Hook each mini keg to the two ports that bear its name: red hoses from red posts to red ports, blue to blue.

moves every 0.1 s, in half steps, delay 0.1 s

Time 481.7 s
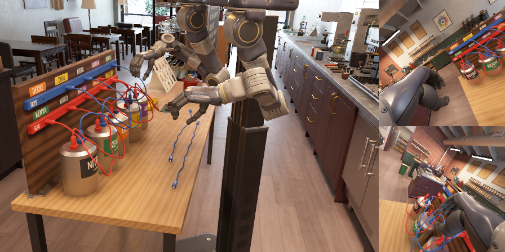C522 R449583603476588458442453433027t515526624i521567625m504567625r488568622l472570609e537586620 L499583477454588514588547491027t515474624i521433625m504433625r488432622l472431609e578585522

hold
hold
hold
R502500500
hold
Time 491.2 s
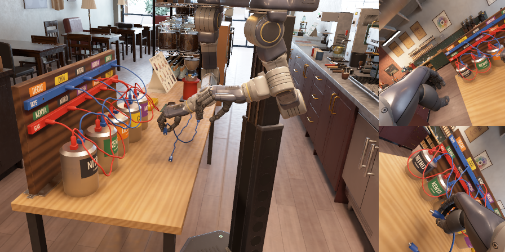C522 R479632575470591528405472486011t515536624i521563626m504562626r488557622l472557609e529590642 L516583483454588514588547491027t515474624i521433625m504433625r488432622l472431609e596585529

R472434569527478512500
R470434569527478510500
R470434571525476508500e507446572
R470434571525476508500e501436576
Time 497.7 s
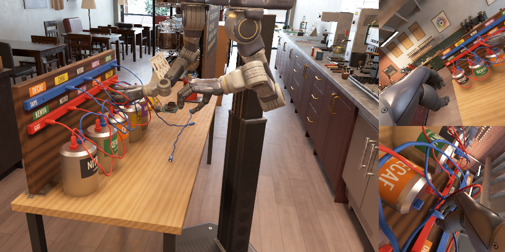C522 R417616619410515542459505409011t516536624i521563626m504561626r487555622l472556609e503572686 L502583501454588514588547491027t515474624i521433625m504433625r488432622l472431609e582585546

R502520500t503530487i498480493m501490496
R500514500
R502512500502500500500
R500514500
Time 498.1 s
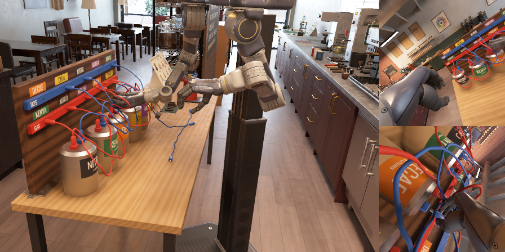C522 R417620619410509542458507409011t516537624i520564626m503561626r487555622l472556609e502574684 L502583501454588514588547491027t515474624i521433625m504433625r488432622l472431609e582585546

R500514500
R500514500498500500500
R500516500498500500500
R500514500500500500500
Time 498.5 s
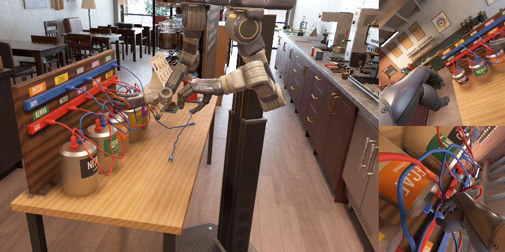C522 R418621619410508542458505409011t517537624i520564626m503561626r487554622l472556609e502575683 L502583501454588514588547491027t515474624i521433625m504433625r488432622l472431609e582585546

hold
hold
R500510500
R500506500502500498500
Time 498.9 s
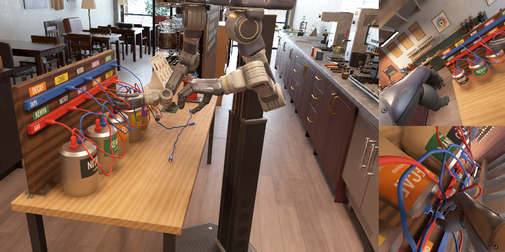C522 R418621619409507542458503409011t516537624i519564626m503561626r487554622l472556609e501575683 L503583501454588514588547491027t515474624i521433625m504433625r488432622l472431609e582585546

R502502500500500498500
R502496500
R502482500
R502466502500500496500e499482516
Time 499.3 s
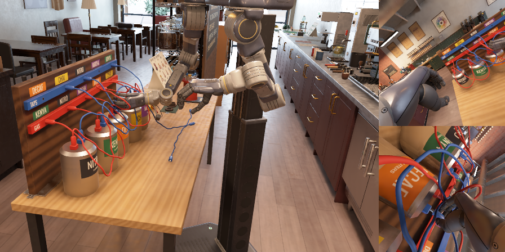C522 R418620619409508542459503409011t517537624i520564627m503561626r487554622l472556609e502575683 L502583501454588514588547491027t515474624i521433625m504433625r488432622l472431609e582585546

R501462506493500489500e502474524
R497464510488500481500t501527488i500480493r500499500l500499500
R497468512486500477500t500521492i500483495m501492497
R499470512486498479500
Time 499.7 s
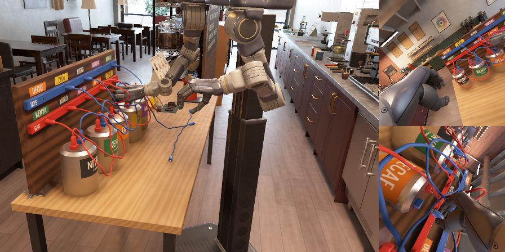C522 R418614620411518541459502409011t517537624i520564627m504561626r487554622l472556609e503570688 L502583501454588514588547491027t515474624i521433625m504433625r488432622l472431609e582585546

R501482506493498487500
R500494502498500496500t501525490i500481494m500491496
R500498500t502528488i500480493m500490496r500499500
Rt502531486i499479492m500489495
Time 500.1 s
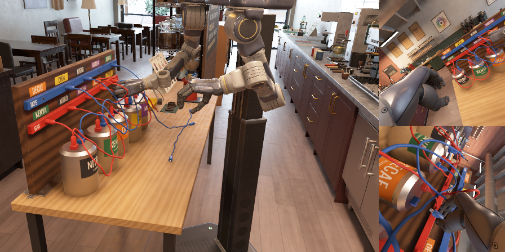C522 R417611622413530538460500408011t517536625i522563627m504561626r487554622l472555609e504566692 L502583501454588514588547491027t515474624i521433625m504433625r488432622l472431609e582585546

hold
Ri498479492
R502508498506500503500
R501522494515500513500
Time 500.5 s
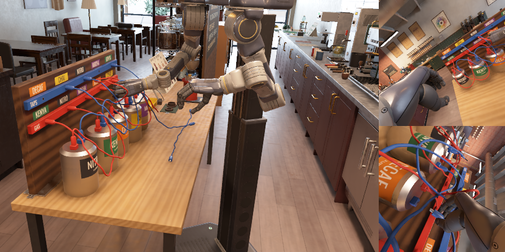C522 R417611622413529539460500409011t517536625i521563627m503560626r487554622l472555609e504566691 L502583501454588514588547491027t515474624i521433625m504433625r488432622l472431609e582585546

R501532488520500520500
R503536486522500520500
R503532490518500516500
R502524496
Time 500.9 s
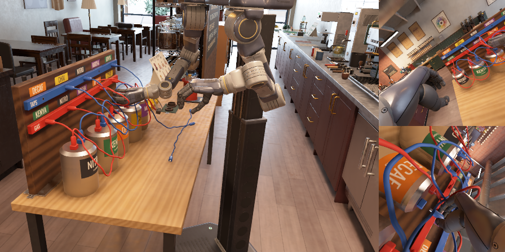C522 R418616620410513542459507409010t517536625i521563627m503560626r487554622l472555609e503572686 L502583501454588514588547491027t515474624i521433625m504433625r488432622l472431609e582585546

R502518500
R502514500
R502512500
R500512500
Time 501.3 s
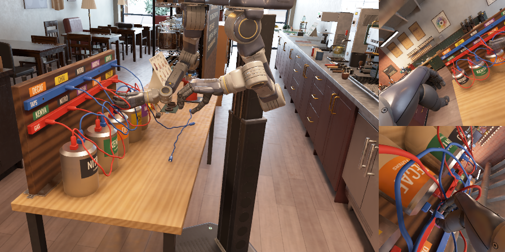C522 R418620619410509542459508409010t517536625i521563627m503560626r487554622l472555609e502574684 L502583501454588514588547491027t515474624i521433625m504433625r488432622l472431609e582585546

R500512500
R500512500498500500500
R500512500498500500500
R500512500500500500500
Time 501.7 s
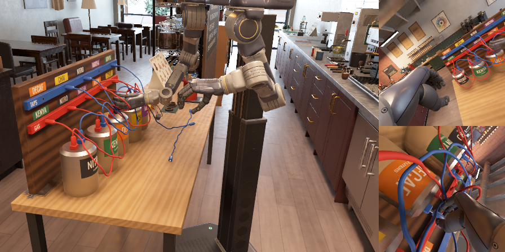C522 R418622619410508542459506409010t516536625i521563627m502560626r487554622l472555609e502575683 L502582501454588514588547491027t515474624i521433625m504433625r488432622l472431609e582585546

hold
R500510500
hold
hold
